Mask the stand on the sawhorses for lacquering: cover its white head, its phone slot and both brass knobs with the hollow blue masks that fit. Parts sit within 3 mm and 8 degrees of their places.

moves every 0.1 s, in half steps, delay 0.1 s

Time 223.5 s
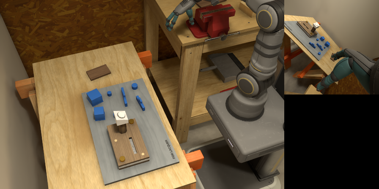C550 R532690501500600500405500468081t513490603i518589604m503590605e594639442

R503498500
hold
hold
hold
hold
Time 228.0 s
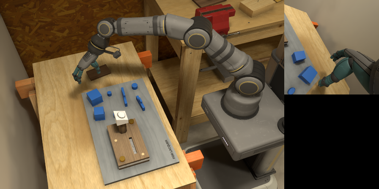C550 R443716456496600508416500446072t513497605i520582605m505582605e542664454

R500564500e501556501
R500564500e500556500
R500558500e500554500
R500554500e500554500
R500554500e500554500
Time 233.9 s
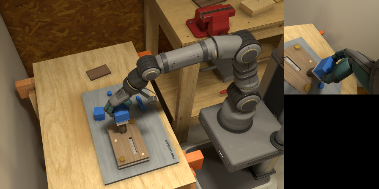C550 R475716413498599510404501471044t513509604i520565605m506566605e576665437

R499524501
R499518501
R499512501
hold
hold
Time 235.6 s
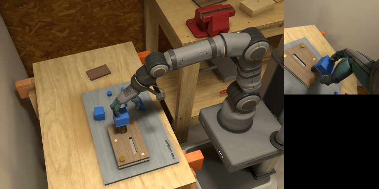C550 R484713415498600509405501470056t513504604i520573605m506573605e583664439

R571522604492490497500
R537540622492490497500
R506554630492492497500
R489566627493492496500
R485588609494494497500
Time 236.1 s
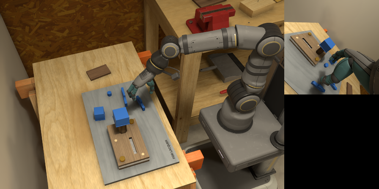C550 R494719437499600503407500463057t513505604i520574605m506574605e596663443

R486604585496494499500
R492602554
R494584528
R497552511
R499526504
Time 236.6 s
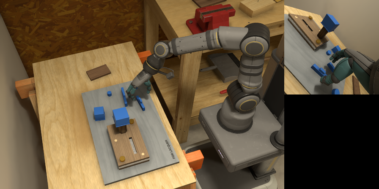C550 R492737450500600500408500460057t513505604i520574605m506574605e586663443

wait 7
R499500499
hold
hold
R497504500t500505500i500494500m500495500
R497508500
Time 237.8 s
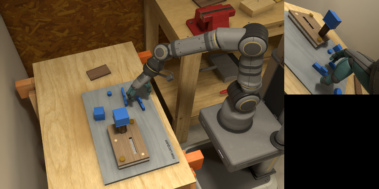C550 R492739450500600500408500460057t513505604i520574605m506574605e585663443

R497512500t500505500i500494500m500495500
R500514500t500505500i500495500m500495500
R500514500t500504500i500495500m500495500
R500512500t500504500i500495500m500495500
R499512501t500504500i500495500m500495500
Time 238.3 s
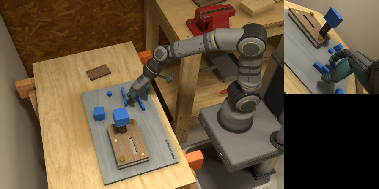C550 R492742450500600500408500460042t513511604i520565605m506566605e584664443

R499512501t500504500i500495500m500495500
R499510501t500504500i500496500m500495500
R500510500t500504500i500496500m500495500
R500510500t500504500i500496500m500495500
R499508499t500505500i500496500m500495500
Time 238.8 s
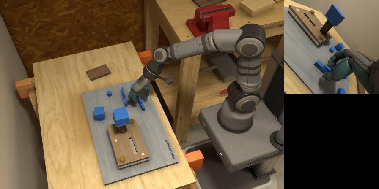C550 R492744450500600500408500460029t513517605i520558605m506559605e583664443

R499508499t500505500i500496500m500495500
Rt500505500i500496500m500495500
R500504500t500505500i500495500m500495500
R499504501t500505500i500495500m500495500
Rt500505500i500495500m500495500
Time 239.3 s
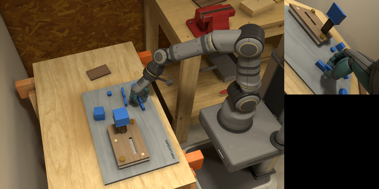C550 R492745450500600500408500460016t513523605i520552605m506551605e582664443

Rt500505500i500495500m500495500
Rt500505500i500495500m500495500
Rt500505500i500495500
Rt500503499i500499499m500499499
Rt500507497i499498498m499497498
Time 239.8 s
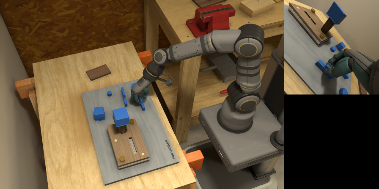C550 R492746450500600500408500460005t513528605i520546606m506545606e582664443

Rt501511496i499496498m499495497
Rt501512496i499495498
hold
hold
R501482496
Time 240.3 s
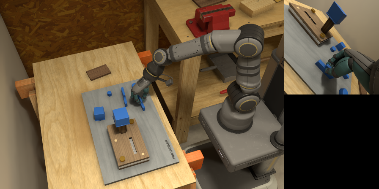C550 R492746450500600500408500460004t513529604i520546605m505546605e582664443

R504466487501500499500
R513460453506502497500
R522464418510504493500
R529472388513506493500
R531474375514506491500
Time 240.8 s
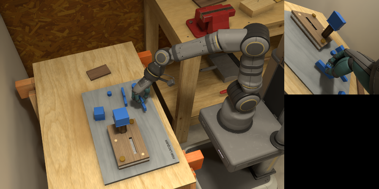C550 R494741444502600503408502461004t513529604i520546605m505546605e587663443

R527478368516506490500
R519478367516508490500
R505480367517508491500
R490480369517508491500
R457480381514506491500
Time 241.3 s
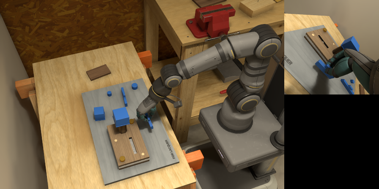C550 R499736418508599514407513466004t513529604i520546605m505546605e592663441

R429482398513506493500
R415490418510506493500
R418498438507504496500
R442506462
R469512483503502500500
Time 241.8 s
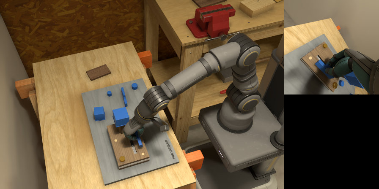C550 R487733398515596523407521471004t513529604i520546605m505546605e572666433

R489512494
R497510500500500500500
R499508501
hold
hold
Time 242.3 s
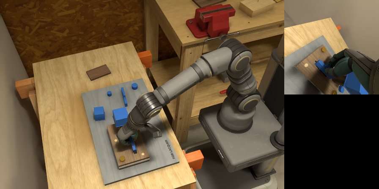C550 R484735395515596523406522472004t513529604i520546605m505546605e568668431

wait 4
R500498503
hold
hold
hold
R501504501503500506500
R503506500503498511500
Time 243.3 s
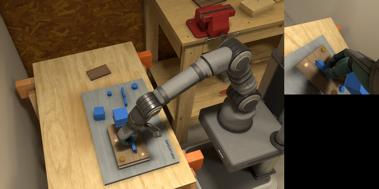C550 R484735396515596523406521472004t513529604i520546605m505546605e568668431

R503508500
R500508500501498507500
R497506497
R494506497
R497504497497498506500
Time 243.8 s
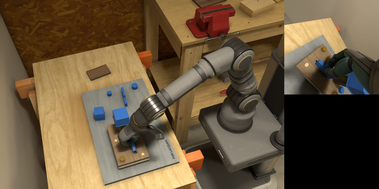C550 R484737396510596525406517471004t513529604i520546605m505546605e570668431

R501504499494498511500
R507502501490496518500
R511504503487496521500
R513504504483496523500
R513504504482496518500
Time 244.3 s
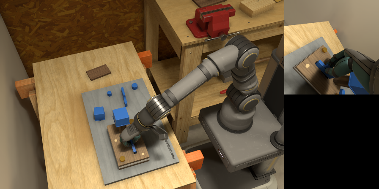C550 R484738395499598520405506469004t513529604i520546605m505546605e573666432

R509506506480498511500
R501506507482500504500
R499508507483500497500
R497508508484500496500
R499508507489500497500
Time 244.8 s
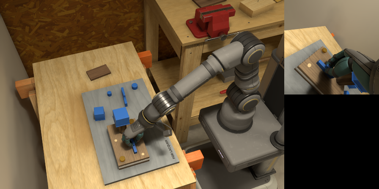C550 R485739396494600507405496468004t513529604i520546605m505545605e578665435

R497508506493500499500i498494498m500494497
R499506504
hold
hold
hold
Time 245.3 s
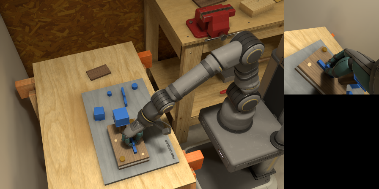C550 R485740397495600503405496468004t513529604i520546605m506545605e578665436

R499500501t501508498i499496499m499496498
R499498501t500503499i500499499m500499499
R499496501t500499500i500501500m500501500
R499490501t500499500i500501500m500501500
R499474501t500498500i500502500m500502500
R499450501499502499500t500498500i500503500m500502500
R499416507496504499500t500495500i500507500m500507500
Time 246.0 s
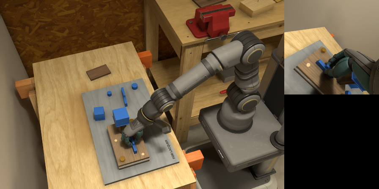C550 R485738397495600503405496468008t513527605i520548605m506548605e578665436

R499388518493510499500t500490500i500512500m500513500
R496376541489518500500t500485500i500516500m500517500
R492382565484526499500t500484500i500517500m499517500
R488414589479532499500t500489500
R482446603475538497500t500495500
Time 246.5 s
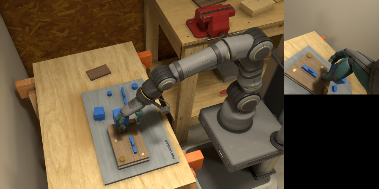C550 R484716404495600496402495479043t513511605i520567605m506567606e585663438

R473480609473542496500
R464502608473542496500
R451522601473542496500
R445540595475542497500
R444568585476540499500
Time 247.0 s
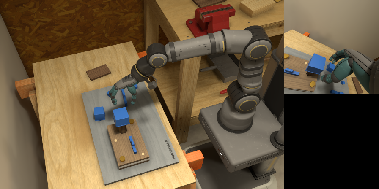C550 R477714424495598479400496508050t513508605i520570605m505570605e585663440

R448594572479536499500
R459620555484526499500
R473630535490518499500
R486618520494510500500
R494592509
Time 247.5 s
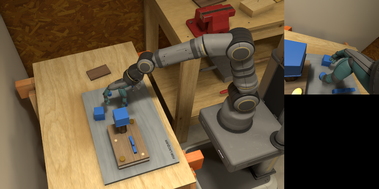C550 R468735436491594468404500529050t513508605i520570605m505570605e574666441

R500556503
hold
hold
R500502500
hold
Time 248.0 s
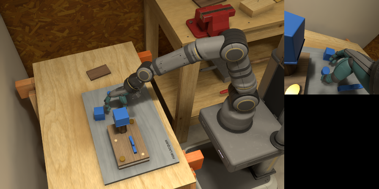C550 R468744437490594467405500530050t513508605i520570605m505570605e569667442

hold
R499510499t500506500i500494500m500494500
R499522499t500511500i500489500m500489500
R499528499t500513500i500488500m500488500
R500530500t500512500i500488500m500487500
R500524500t500501500i500499500m500498500
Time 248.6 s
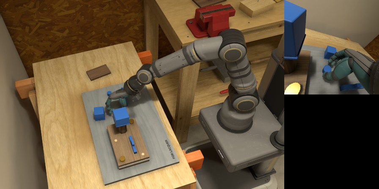C550 R468747437490594467405500530028t513519605i520560605m505560606e568667442

R500518500t500506498i500496499m500496498
Rt501510497i499495499m500496498
Rt501512497i499493499m500494498
hold
Rt500506499i500496499m500497500
hold
Rt500507498m500496499
Rt501509498i499495499
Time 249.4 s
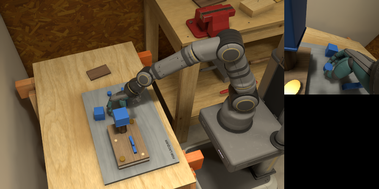C550 R468750437490594467405500530020t513523604i520556605m506555605e566668442

Rt501510497m500495498
Rt501510498
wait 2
R499486499
R503470497
R516444487493500501500t500508498m500497499
R535428473487500504500t500506499i499496499
R559432457480500506500
R575446445476500507500
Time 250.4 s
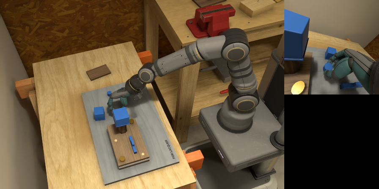C550 R470743435489593465405500530020t513523604i520556605m506555605e571666442

R573468446476500507500t501507498
R561486456479500504500t501509498
R540500472i500495499
R520508486t500507498i500496499
R506510494
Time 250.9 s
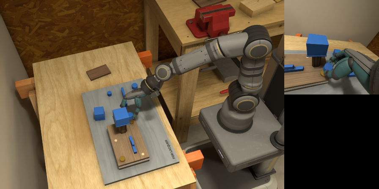C550 R483736425485586452405500530020t513523604i520556605m506555605e587663441

R500510500
hold
hold
hold
hold
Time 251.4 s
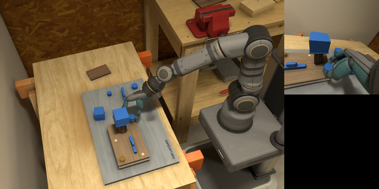C550 R484738424485586451405501530020t513522604i520555605m506555605e587663441

R499504499501500501500
R500508497503500503500
R500508497
R497508497
R497506497503500500500
R497504494506500500500
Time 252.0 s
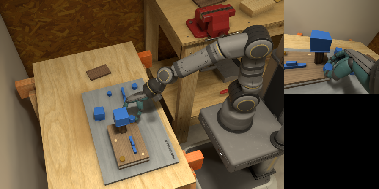C550 R484739424484586452405499530020t513522604i520555605m506555605e586663441

R499504493513500496500
R497504494521500493500
R497506494525500491500
R496508496525500491500t502507499
R497510497520500494500
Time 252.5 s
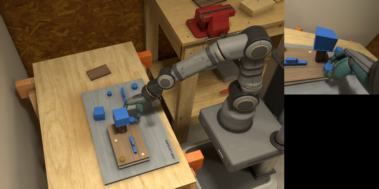C550 R484740423488592462405499530020t512522604i520555605m506555605e586663440

R497512500
hold
R499506501
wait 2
Rt500506499i499497499m500498500
R500500500t500502500i500499500m500499500
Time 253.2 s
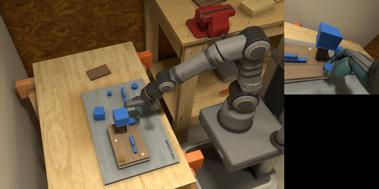C550 R484742423489594469405499530020t514522605i520555605m506555605e584663440

R500498500t500499500i500501500m500501500
R499492501t500499500i500501500m500501500
R500480506t500498500i500502500m500502500
R499470516503496500500t500498500i500503500m500503500
R502472547508484500500t500495500i500506500m500506500
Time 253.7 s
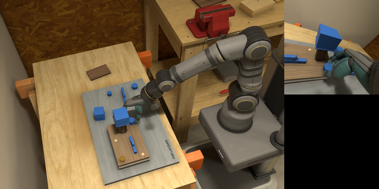C550 R484740423489594469404499530024t514520605i520558605m506556605e585663440

R502484578516472499500t500490500i500510500m500511500
R502496603520464500500t499489500i500511500m500512500
R502502612523462500500
R503504616523460500500
R505506617523458500500
